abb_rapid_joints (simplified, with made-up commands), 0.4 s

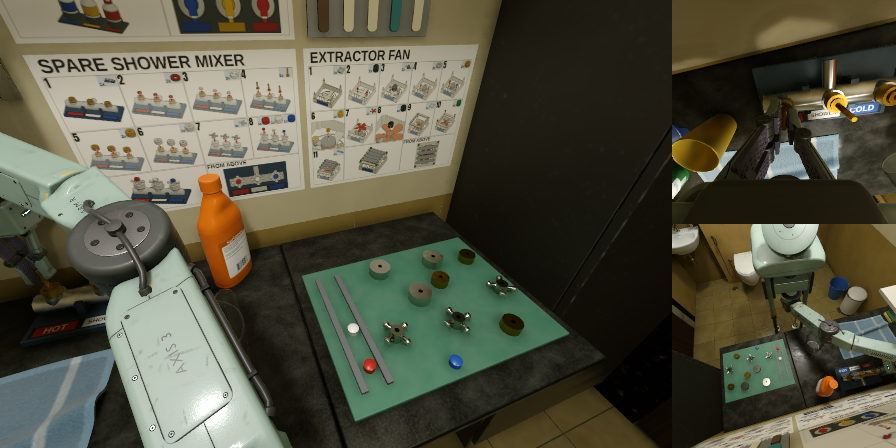R joints -18 109 -94 39 -75 103 -116, 753 416 116, 0 0 -100, -10 -99 0, 7. Torso joints 600. Base. Head -13 34. Camera 242 -21 488, 80 -19 -56, -23 -97 0
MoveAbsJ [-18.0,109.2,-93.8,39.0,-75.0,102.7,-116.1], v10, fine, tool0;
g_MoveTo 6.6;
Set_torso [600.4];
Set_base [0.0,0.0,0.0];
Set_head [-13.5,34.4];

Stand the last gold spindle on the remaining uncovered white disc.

MoveAbsJ [-17.9,109.1,-93.8,39.4,-74.9,102.6,-115.9], v10, fine, tool0;
g_MoveTo 23.8;
Set_head [-13.4,34.4];
